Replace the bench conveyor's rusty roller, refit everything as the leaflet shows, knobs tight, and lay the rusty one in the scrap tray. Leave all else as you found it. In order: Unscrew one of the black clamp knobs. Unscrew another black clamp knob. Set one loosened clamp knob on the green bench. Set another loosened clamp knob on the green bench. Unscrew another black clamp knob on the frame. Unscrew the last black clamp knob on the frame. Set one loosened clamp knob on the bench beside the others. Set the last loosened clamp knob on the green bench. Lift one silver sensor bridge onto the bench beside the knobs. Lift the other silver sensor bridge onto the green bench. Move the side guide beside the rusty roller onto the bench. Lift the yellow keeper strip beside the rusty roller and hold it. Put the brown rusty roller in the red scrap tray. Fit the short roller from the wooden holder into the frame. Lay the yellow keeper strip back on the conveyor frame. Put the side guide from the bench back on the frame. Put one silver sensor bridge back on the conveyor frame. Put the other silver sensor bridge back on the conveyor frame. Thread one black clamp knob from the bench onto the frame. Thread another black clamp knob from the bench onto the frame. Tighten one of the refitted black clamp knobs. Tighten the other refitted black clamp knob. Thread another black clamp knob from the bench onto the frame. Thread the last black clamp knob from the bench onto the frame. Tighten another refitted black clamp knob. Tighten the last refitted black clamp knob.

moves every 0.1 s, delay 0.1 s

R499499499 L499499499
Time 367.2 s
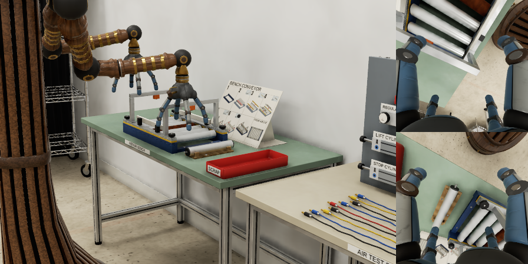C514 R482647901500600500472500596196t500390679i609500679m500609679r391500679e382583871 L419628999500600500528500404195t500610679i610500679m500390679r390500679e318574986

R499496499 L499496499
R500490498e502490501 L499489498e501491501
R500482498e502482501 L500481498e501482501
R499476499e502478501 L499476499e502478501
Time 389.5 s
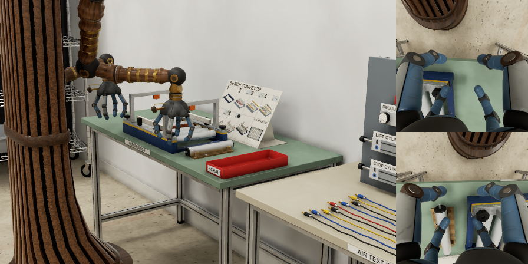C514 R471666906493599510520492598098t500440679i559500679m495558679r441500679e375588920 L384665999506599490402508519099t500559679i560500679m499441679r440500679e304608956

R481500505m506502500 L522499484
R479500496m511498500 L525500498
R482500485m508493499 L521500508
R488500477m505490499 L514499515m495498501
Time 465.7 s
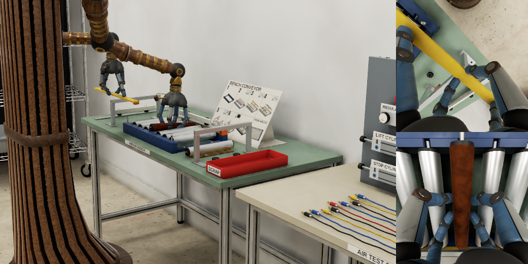C514 R467673985490599494520508598052t500462677i533504676m503533676r466495677e388561948 L385640999500600500417500445023t500523678i631500669m500481678r370500670e282558999

R493494494499500501500e497495503
R489493491i483484492m487485493r518513491
R488487491
R491478494
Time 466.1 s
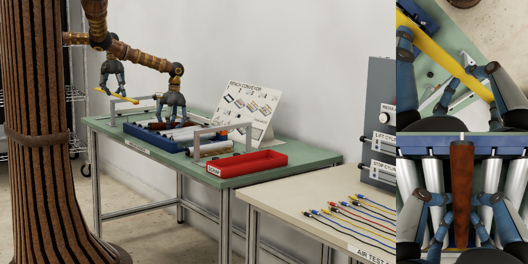C514 R464671983490599493520509598052t500462677i533504677m503533676r466496677e382560948 L385640999500600500417500445023t500523678i631500669m500481678r370500670e282558999

R495469496501500499500m486486493r518515491
R499461497502500497500e482484506
R500455497502500496500e479482506
R502451494503500495500e478483504
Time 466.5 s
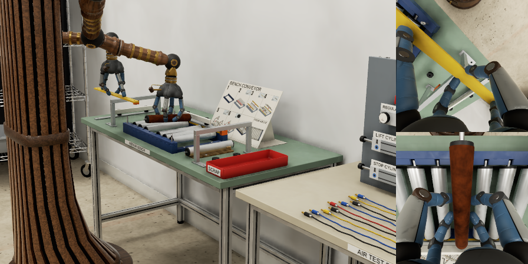C514 R462656982493600496520506598052t500462677i533504677m503533676r466496677e372554950 L385640999500600500417500445023t500523678i631500669m500481678r370500670e282558999

R508454485503500495500e484486503
R517464473502500496500t501511496i484484492m485485493r518516491e496493502
R525477465e510500503
R530489460e519506503
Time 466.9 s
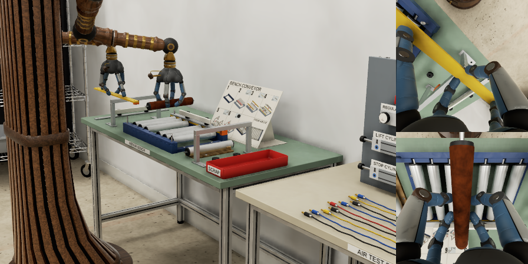C514 R466640976500600500520500598052t500462677i533504677m503533676r466496677e367550950 L385640999500600500417500445023t500523678i631500669m500481678r370500670e282558999

R531497458500499500500e523509502
R531499457e525510501
R530498457e528510500
R530498457e529510499
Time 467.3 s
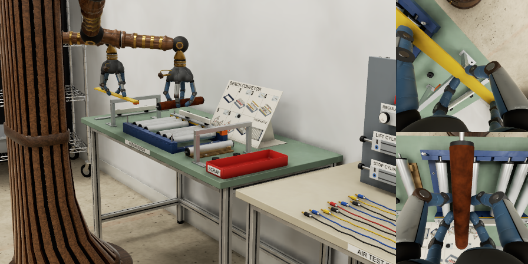C514 R480638958500600500519500598052t500462677i533504677m503533677r466496677e377554951 L385640999500600500417500445023t500523678i631500669m500481678r370500670e282559999

R530498457e531510498
R530499458e533510498
R531499458e534510497
R531498457e536510495
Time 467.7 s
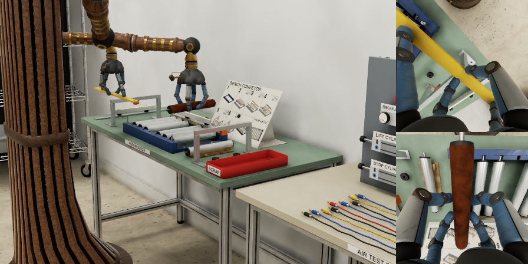C514 R494638939499600500519500598052t500462677i533504677m503533677r466496677e391558950 L385640999500600500417500445023t500523678i631500669m500481678r370500670e282558999

R530498457500500499500e536509493
R530498457e537509492
R530498457e539508491
R530498458e540507489
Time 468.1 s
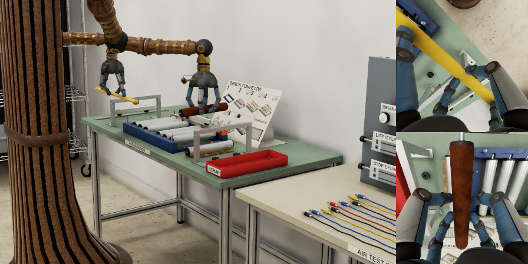C514 R508638920500600500519500598052t500462677i533504677m503533677r466496677e408563947 L385640999500600500417500445023t500523678i631500669m500481678r370500670e282558999

R531499458e540506487
R530499457500499499500e540505485
R530498457e540504484
R530498458e541503482
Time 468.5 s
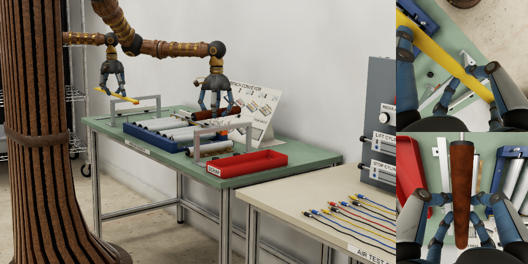C514 R522638902500600500518500598052t500462677i533504677m503533677r466496677e426566941 L385640999500600500417500445023t500523678i631500669m500481678r370500670e282558999

R530498458e540502480
R530498457e540500478
R530498457t501511495e540499477
R530498458e539498476
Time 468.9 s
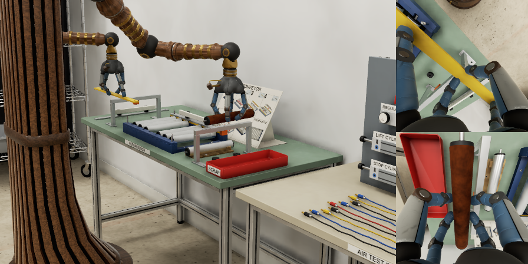C514 R535638883499600500518500598052t500462677i533504677m503533677r466496677e444566932 L385640999500600500417500445023t500523678i631500669m500481678r370500670e281558999

R530502459500500499500e537498474
R529509461e535498471
R522519469e525502474
R512530482e511507481
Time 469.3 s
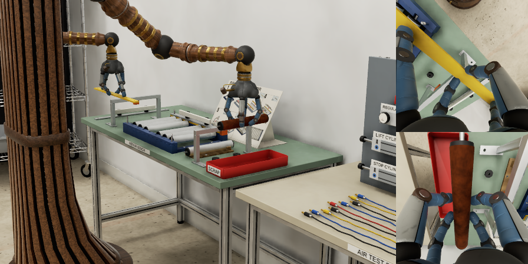C514 R550641863499600500518500598052t500462677i533504677m503533677r466496677e464566917 L385640999500600500417500445023t500523678i631500669m500481678r370500670e281558999

R505534493e502510486
R501531498e498510490
R499524501e498508494
R499517501e498506496
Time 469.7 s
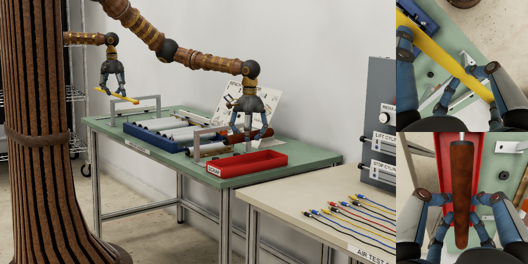C514 R553655859499600500517500598052t500462677i533504677m503533677r466496677e464569912 L385640999500600500417500445023t500523678i631500669m500481678r370500670e281558999

R499510500t501511495e499503497
Rt501511495
Rt501511495
Rt501511495
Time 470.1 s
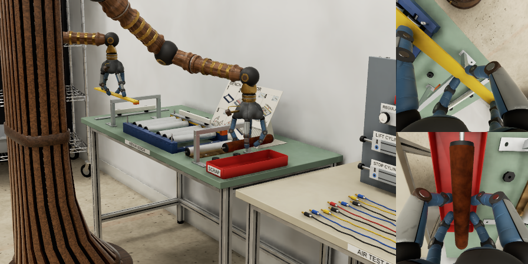C514 R552660860500600500518500598052t500462677i533504677m503533677r466496677e463571911 L385640999500600500417500445023t500523678i631500669m500481678r370500670e281558999

Rt501511495
Rt501511495
Rt501511495
R500500499t501511495
Rt501511495
R499499499t501511495
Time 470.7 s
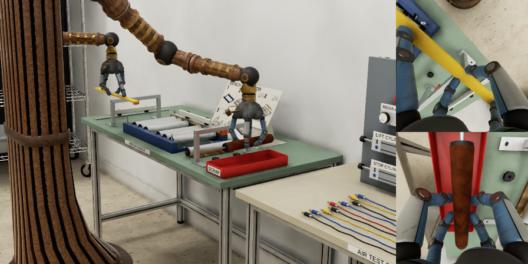C514 R553660860500600500518500598052t500462677i533504677m503533677r466496677e463571911 L385640999500600500417500445023t500523678i631500669m500481678r370500670e281558999

Rt501511495m485485492
Rt501511495
R499500498t501511495
R499508493t502511495
R499518489500501500500t502511495
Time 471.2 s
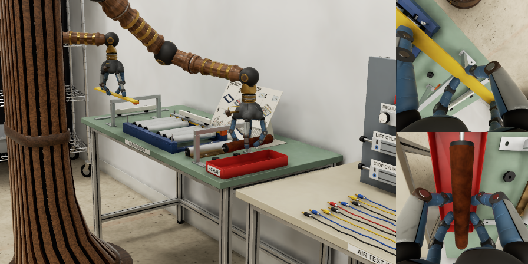C514 R552661860500600500518500598052t500462677i533504677m503533676r466496677e463571911 L385640999500600500417500445023t500523678i631500669m500481678r370500670e281558999

R499527489500502500500t502511495
R499531492t502511495e505506486
R500528495t502511495
R500522499t502511495
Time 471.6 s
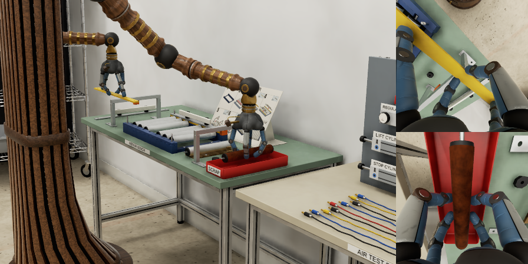C514 R552673856499600500519500598052t500462677i533504677m503533676r466496677e465575905 L385640999500600500417500445023t500523678i631500669m500481678r370500670e281558999

R499516499t502511495
R499510500t502511495
R499504499t502511495
Rt502511495
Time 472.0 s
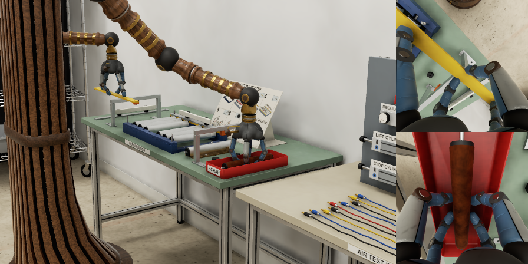C514 R552681856500600500519500598052t500462677i533504677m503533676r466496677e465577901 L385640999500600500417500445023t500523678i631500669m500481678r370500670e281558999

Rt502511495
Rt502511495
R500500499t501509496i487493494m494488494r515508493
Rt500503499i496496498m496496498r505504498
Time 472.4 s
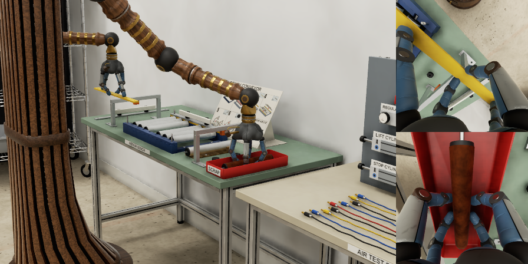C514 R552682856500600500519500598052t500462677i533504676m503533676r466496677e465577901 L385640999500600500417500445023t500523678i631500669m500481678r370500670e281558999

Rt500499500i501500500m500501500r499500500
Rt500498500i501499500m499501500r498500500
Rt500498500i502499500m499502500r498501500
Rt500498500i502499500m499502500r498501500
Rt500494500i508498500m498508500r492502500
Rt500486501i517496501m497516501r483504501
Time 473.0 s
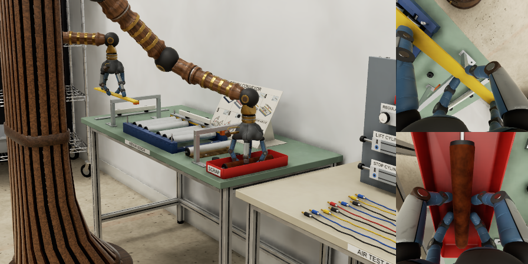C514 R552682856500600500519500598059t500459677i536505677m504537677r463495677e465577901 L385640999500600500417500445023t500523678i631500669m500481678r370500670e281558999

R499497499t500489502i515496502m497514502r486504501
R499487499t500495502i510497502
R500474499m499503501e502492511
R500462499e503488515
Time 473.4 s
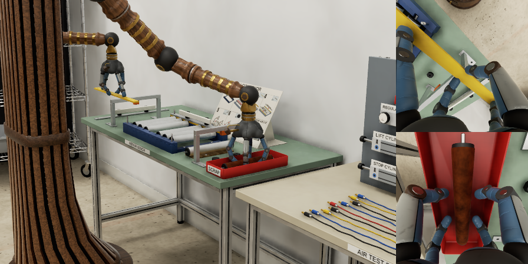C514 R552678856500600500519500598084t500447679i551501679m501551679r449499678e464577902 L385640999500600500417500445023t500523678i631500669m500481678r370500670e281558999

R499455500e503487515
R499452499e504486515
R499451499e505485514
R497452503e503486515
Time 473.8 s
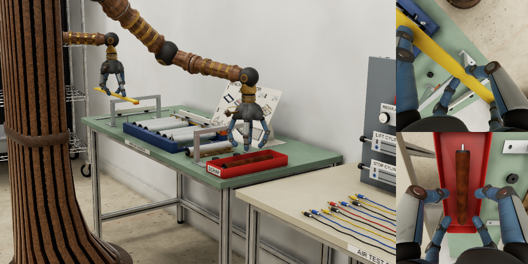C514 R552655856501600500519500598084t500448679i552500679m500551679r448500678e464570911 L385640999500600500417500445023t500523678i631500669m500481678r370500670e281558999

R494455509e497488518
R484470522499500500500e483494524
R476486534498500500500e469500529
R472495540498500500500e462504528
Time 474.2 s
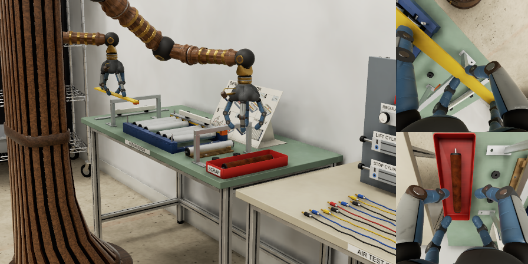C514 R547641863502600499519501598084t500448679i552500679m500551679r448500678e461567919 L385640999500600500417500445023t500523678i631500669m500481678r370500670e281558999

R471499541498500499500e459505526
R471501541498500499500e458503524
R472501541498500500500e459501522
R472500541498500500500e459500520
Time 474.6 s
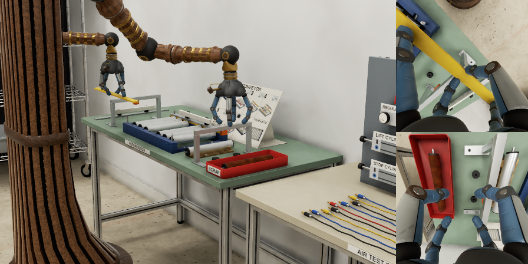C514 R535641882504600495520504598084t500448679i552500679m500551679r448500678e441569931 L385640999500600500417500445023t500523678i631500669m500481678r370500670e281558999

R472500541498500500500e459499518
R472500541498500500500e459498516
R472500540498500499500e460497514
R472502540498500499500e461496511
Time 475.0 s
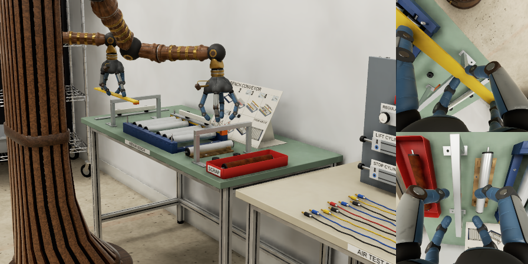C514 R521641904507599491520507598084t500448679i552500679m500551679r448500678e417569941 L385640999500600500417500445023t500523678i631500669m500481678r370500670e282558999

R473507537498500500500e464497508
R481522526498500500500e476503500
R490538514e488509493
R497543503e498512490
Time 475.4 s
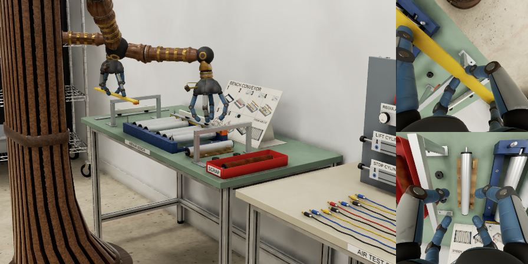C514 R513648916508599488520510597083t500448679i552500679m500551679r448500678e406569942 L385640999500600500417500445023t500523678i631500669m500481678r370500670e282558999

R500540497e503512490
R501533496e504511490
R500527498e503509492
R500520498e502506494
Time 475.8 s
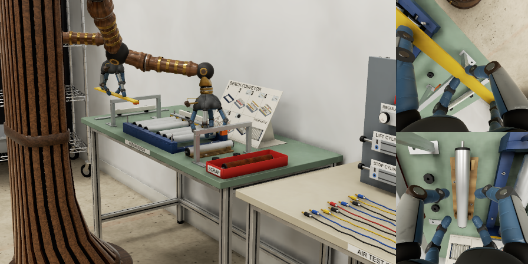C514 R513665916507599488520510597083t500448679i552500679m500551679r448500678e406575938 L385640999500600500417500445023t500523678i631500669m500481678r370500670e282558999

R500513498
R500506498
hold
hold
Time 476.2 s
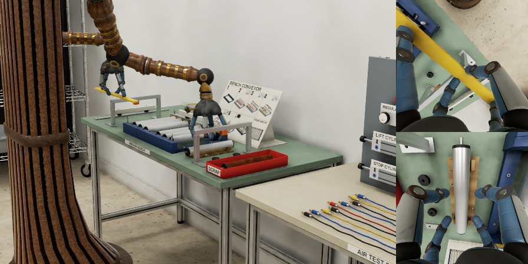C514 R513670915507599488520510597083t500448679i552500679m500551679r448500678e407577935 L385640999500600500417500445023t500523678i631500669m500481678r370500670e282558999

hold
R500507497t500503500i497500500m500498500r502500500
R501513495t500506500i495500500m500496500r504500500
R501514495m500496500
R501513496t500506500i495500500m500496500r504500500
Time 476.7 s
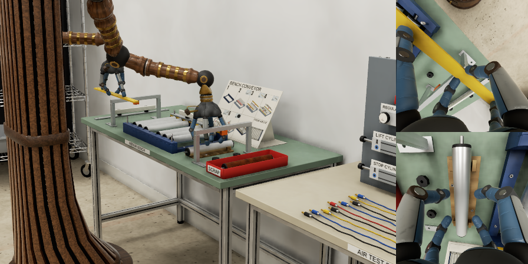C514 R513674914507599488520510597077t500452679i549500679m500549679r451500678e408579933 L385640999500600500417500445023t500523678i631500669m500481678r370500670e282558999

R501512497t500506500i495500500m500496500r504500500
R500509498t500506500i495500500m500496500r504500500
R499507499t500506499i495500500m500496500r504500500
R500505499t500506500i495500500m500496500r504500500e501499501
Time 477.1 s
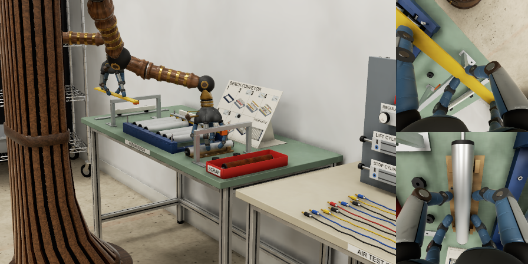C514 R514679914507599488520510597067t500459679i544500679m500545679r454500678e409580932 L385640999500600500417500445023t500523678i631500669m500481678r370500670e282558999

R500502499t500501500i495500500m500496500r504500500
Rt500499500i500499500m500496500r504500500
Rm499500500r504500500
R500499499500500499500m500501500r504500500
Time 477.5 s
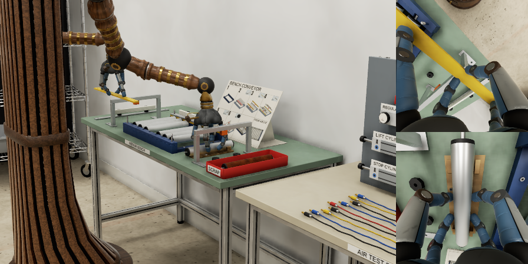C514 R514680914507599488520510597061t500461679i540501679m500541679r459500678e409580932 L385640999500600500417500445023t500523678i631500669m500481678r370500670e282558999

Rr504501501
Rt500504499i494500498m500494499r504501499
Rt500510496i485500494m500485495r512501495
Rt500515494i477500491m500478491r519500491
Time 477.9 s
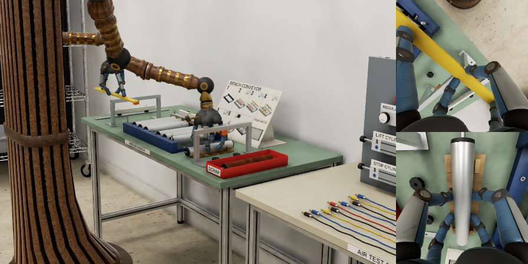C514 R514680914508599488520510597061t500461679i541500679m500541679r462500679e409580932 L385640999500600500417500445023t500523678i631500669m500481678r370500670e282558999

Rt500515493i479498491m498479491r520501490
Rt500514494i482495493m495483493r517503492
Ri484492494m493485494r514506494
Rr513507495
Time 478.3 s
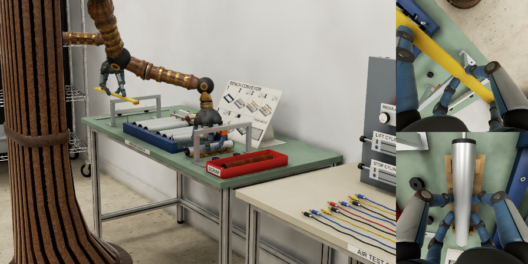C514 R514680914508599488520510597051t500465677i535505677m504535677r467496676e409580932 L385640999500600500417500445023t500523678i631500669m500481678r370500670e282558999

Ri484490493m492484494
R499497499
R499487499i483489493m491484493r513508494 Lm500541468
R499474500i484488493r513509494
R498461501e496487513
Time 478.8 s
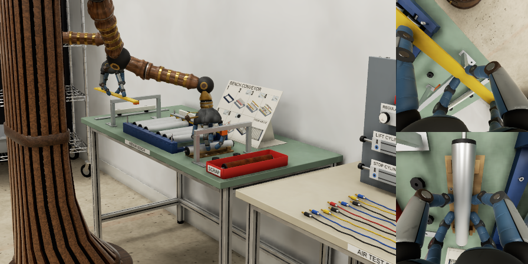C514 R513678914508599488520510597051t500464677i535505677m504535677r467496676e408580933 L385640999500600500417500445023t500523678i631500669m500481678r370500670e282558999

R497453503i484486493m490484493r513510494e495483516
R492453509501500501500e492483516
R487458515i484485492r513511494e488483516
R480472525501500501500e482484514
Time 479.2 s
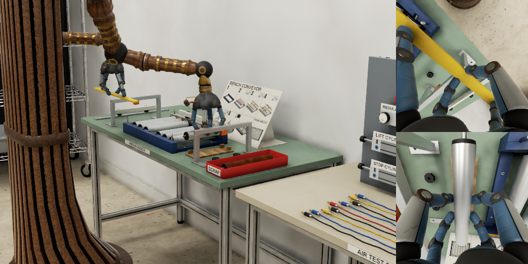C514 R512659916508599489520509598051t500464677i535504677m504535677r467496676e404574939 L385640999500600500417500445023t500523678i631500669m501481678r370499670e282558999

R473486534501500502500i484484492m489484493r514512494e477486512
R470495538501500502500e476488509
R470498538502500502500m488484492r514513493e476488508
R471498539e477488507
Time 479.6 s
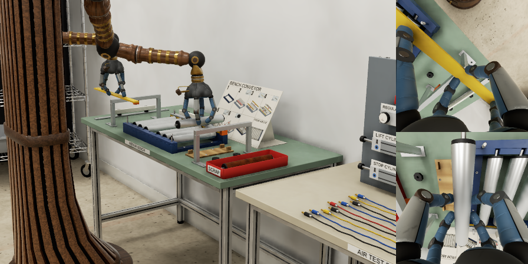C514 R499652933506599491520507598051t500464678i535504677m504535677r467496677e390566945 L385640999500600500417500445023t500523678i631500669m501481678r370499670e282558999

R471499538502500502500e478488506
R470499538503500502500m486484492r514514493e480487506
R470498537502500502500e480488505
R470497538502500502500e481488504
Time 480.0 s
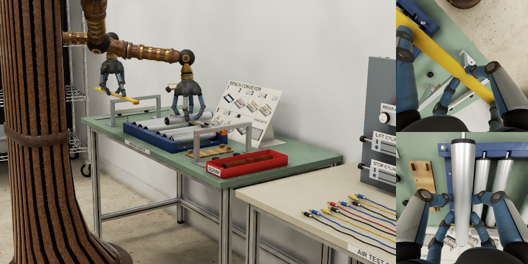C514 R486652951504600494520505598051t500464678i535504677m503535677r467497677e380561947 L385640999500600500417500445023t500523678i631500669m501481678r370499670e282558999

R470498538503500502500e482488504
R470498538e484488504
R470499538502499502500e486489503
R471502537502500503500e491490503
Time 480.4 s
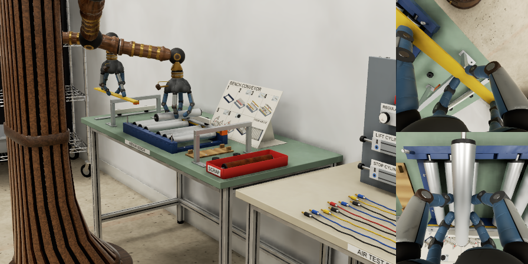C514 R474652967502600497520503598051t500464678i535504677m503535677r467497677e373557948 L385640999500600500417500445023t500523678i631500669m501481678r370499670e282558999

R474508535501500504500e499493504
R484519523498500506500e515499505
R494529510496500508500e530505505
R501531503497500507500e531508502
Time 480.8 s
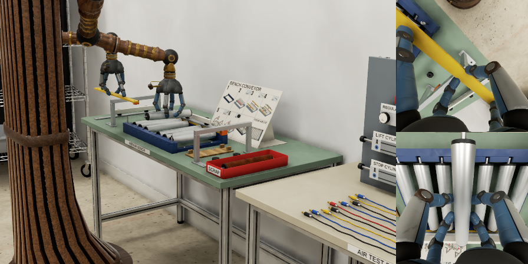C514 R463659982494600495520506598051t500464678i535504677m503535677r467497677e377556949 L385640999500600500417500445023t500523678i631500669m501481678r370499670e282558999

R503525501499500504500e523509499
R504514501e516505499
R506505502e513502500
R504500502e508501501
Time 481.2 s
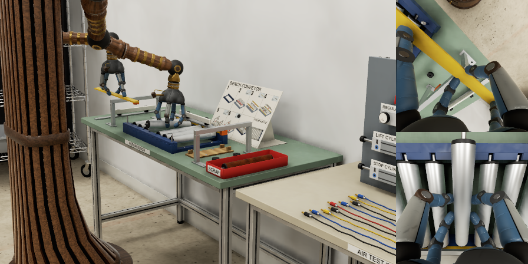C514 R464669983489599492519510598051t500464678i535504677m503535677r467497677e384559949 L385640999500600500417500445023t500523678i631500669m501481678r370499670e282558999

Re504500501
hold
hold
Rm485484492r513514494
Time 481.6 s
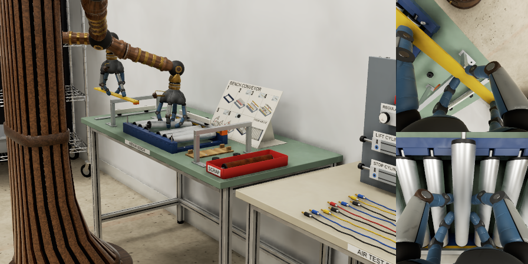C514 R465670984489599493519509598051t500464678i535504677m503535677r467497677e386559949 L385640999500600500417500445023t500523678i631500669m501481678r370499670e282558999

hold
R501499499
R502500499500499500500
R503500500
R504499501
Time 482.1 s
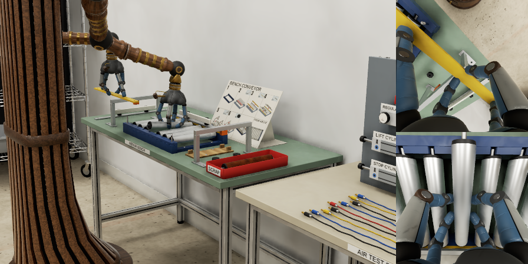C514 R466670984489599493518509598051t500464678i535504677m503535677r466496677e387559949 L385640999500600500417500445023t500523678i631500669m501481678r370499670e282558999

R504498501501500499500
R504498501
R503498501
hold
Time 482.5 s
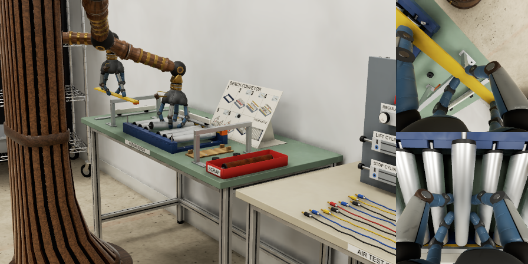C514 R468671985490599493518509598051t500464678i535504677m503535677r466496677e388559949 L385640999500600500417500445023t500523678i631500669m501481678r370499670e282558999

hold
hold
R501499500501500499500
R502501500501500498500
R501503500502500497500
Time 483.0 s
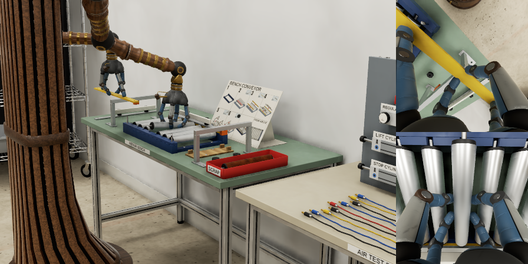C514 R469671986491599494518508598051t500464678i535504677m503535677r466496677e388559949 L385640999500600500417500445023t500523678i631500669m501481678r370499670e282558999

R500504499503500496500
R499503497503500496500
R498503497503500496500
R498503498503500496500t501514494
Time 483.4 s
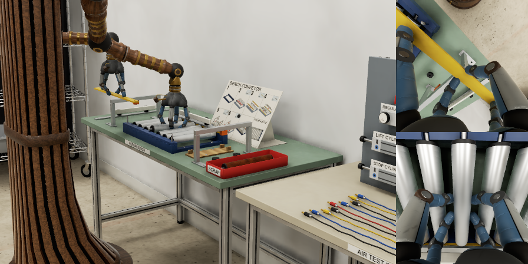C514 R469674986497600498518502598051t500464678i535504677m503535677r466496677e384562947 L385640999500600500417500445023t500523678i631500669m501481678r370499670e282558999

R499502498503500496500
R500500499502500497500
hold
hold
